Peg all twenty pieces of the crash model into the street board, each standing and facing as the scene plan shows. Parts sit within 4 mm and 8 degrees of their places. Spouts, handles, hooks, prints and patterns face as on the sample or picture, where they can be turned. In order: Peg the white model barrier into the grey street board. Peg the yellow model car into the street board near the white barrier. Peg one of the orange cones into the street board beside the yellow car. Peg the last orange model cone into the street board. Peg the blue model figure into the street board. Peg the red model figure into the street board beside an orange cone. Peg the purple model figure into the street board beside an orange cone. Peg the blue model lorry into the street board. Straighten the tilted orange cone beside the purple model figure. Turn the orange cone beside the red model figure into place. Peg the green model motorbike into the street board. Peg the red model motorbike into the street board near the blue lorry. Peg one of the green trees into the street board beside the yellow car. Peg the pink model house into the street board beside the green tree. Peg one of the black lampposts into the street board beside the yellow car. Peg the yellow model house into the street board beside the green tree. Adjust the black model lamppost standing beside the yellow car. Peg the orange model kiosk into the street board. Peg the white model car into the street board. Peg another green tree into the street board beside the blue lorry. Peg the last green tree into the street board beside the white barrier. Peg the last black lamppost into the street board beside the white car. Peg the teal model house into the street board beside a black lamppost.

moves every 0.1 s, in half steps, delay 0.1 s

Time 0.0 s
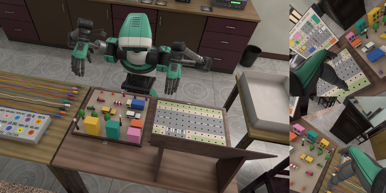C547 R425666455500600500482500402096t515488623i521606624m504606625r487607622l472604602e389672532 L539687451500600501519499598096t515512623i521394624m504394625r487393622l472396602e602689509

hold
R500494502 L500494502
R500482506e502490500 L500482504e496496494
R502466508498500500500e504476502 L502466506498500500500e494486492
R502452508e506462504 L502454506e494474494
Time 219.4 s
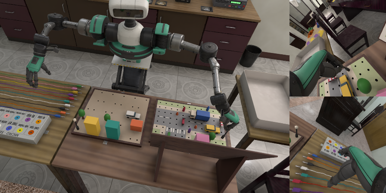C547 R359690453500600500468500405096t515488623i521606624m504606625r487607622l472604602e353656559 L622718403501600500401501517000t516456623i525451625m505457621r490457556l478458551e597656492

Li500499500r500501503l501501503
Lt499497498r500502505l501502504
Lt499497499m500495503l500502504
Lt499498499i501497501r500501503
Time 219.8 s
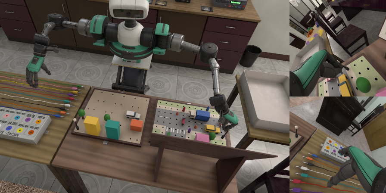C547 R359690453500600500468500405096t515488623i521606624m504606625r487607622l472604602e353656559 L622720404501600500401501517000t515459624i523453625m505456622r490458559l479459553e597656492

Lt499497499
Li501496501m500494503
Lt498498499l501500500
Li502496501
Lt498498499m499494503
L502510504t498498498i502495501
L498512506
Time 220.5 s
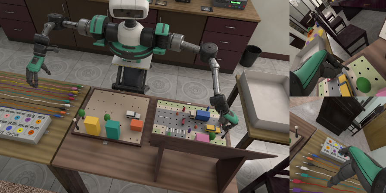C547 R359690453500600500468500405096t515488623i521606624m504606625r487607622l472604602e353656559 L622720404500600500401500517000t514460624i524454624m505453623r490459561l479460555e597656492

L498512504
L500508502t500498499
hold
hold
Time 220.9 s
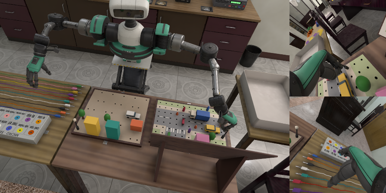C547 R359690453500600500468500405096t515488623i521606624m504606625r487607622l472604602e353656559 L621722404500600501401500516000t513460623i524453624m504449625r490459561l479460555e598657493

L502502502
hold
Lt501497500m501501500
Li501496501
Lm501501499
hold
Li502494502m500501499
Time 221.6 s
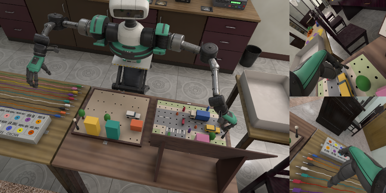C547 R359690453500600500468500405096t515488623i521606624m504606625r487607622l472604602e353656559 L621722405500600501401500516000t513460623i524453625m505450625r490459561l479460555e598657493

L498506494t501502500i503490503m500497500r500500501l500500501
L494508490t501510500i502485502m500489500r500501503l500500503
L496510492t500515500i501481501m500486500r500502504
L502508496i501480500m500485500l500500503e496492492
